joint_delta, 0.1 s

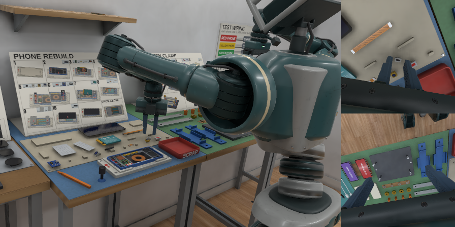R joints 126 68 -91 124 -60 108 -119, 312 -273 271, 0 0 -100, 0 100 0, 110. L joints 100 24 -114 93 -81 70 19, 470 88 33, -1 -1 -100, -72 -69 1, 24. Torso joints 366. Base. Camera -346 793 460, 68 -67 -31, -67 -73 11

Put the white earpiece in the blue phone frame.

L498496499496498497521500 B500500500
